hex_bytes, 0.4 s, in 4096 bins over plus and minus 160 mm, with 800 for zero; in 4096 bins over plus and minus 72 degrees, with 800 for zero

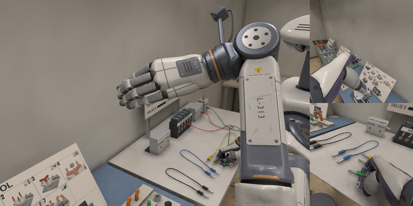R 363 778 1009, -20 90 -40, -90 0 44, 2, tips 18 34 105, 19 58 106, 6 43 70, -10 41 62, -21 40 56. L -17 158 458, -51 67 54, 83 24 50, 96, tips 15 12 123, 21 -106 124, 4 -106 125, -13 -107 122, -28 -104 102. Base. Camera 773, 0 37 93, 100 1 0

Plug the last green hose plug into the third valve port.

89E88057F77684B8F5FFF7FC7D68137FD82481D8018017CF80580C7DF7FE8117E5800800800800800800000800800800800800800800800800800800800800800800800800800
